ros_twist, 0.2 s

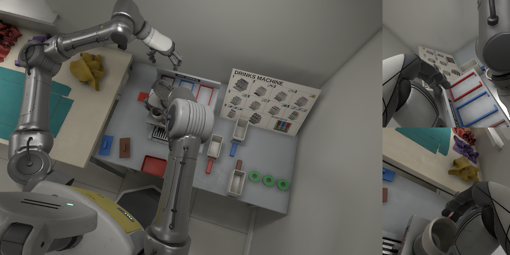R 539 164 226, 1 0 -100, -4 100 0, 71, tips 11 7 134, 26 94 136, 7 94 135, -11 46 65. L 653 177 460, 0 0 -100, -35 94 0, 73, tips 11 -6 134, 26 -96 136, 7 -96 135, -11 -44 71. Base. Camera 258 -215 1271, 27 19 -94, 56 -83 0

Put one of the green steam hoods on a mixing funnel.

right_twist: {linear: {x: 0.000, y: 0.000, z: 0.000}, angular: {x: 0.00, y: 0.00, z: 0.00}}
right_gripper: {position: 0.073}
right_thumb: {thumb_x: 0.000, thumb_y: 0.000, thumb_z: 0.000}
right_index: {index_x: -0.005, index_y: -0.001, index_z: 0.000}
right_middle: {middle_x: 0.000, middle_y: 0.000, middle_z: 0.000}
right_ring: {ring_x: 0.000, ring_y: -0.009, ring_z: 0.016}
left_twist: {linear: {x: 0.000, y: 0.000, z: 0.000}, angular: {x: 0.00, y: 0.00, z: 0.00}}
left_gripper: {position: 0.073}
left_thumb: {thumb_x: 0.000, thumb_y: 0.000, thumb_z: 0.000}
left_index: {index_x: 0.000, index_y: 0.000, index_z: 0.000}
left_middle: {middle_x: 0.000, middle_y: 0.000, middle_z: 0.000}
left_ring: {ring_x: 0.000, ring_y: 0.000, ring_z: 0.000}
cmd_vel: {linear: {x: 0.000, y: 0.000}, angular: {z: 0.00}}
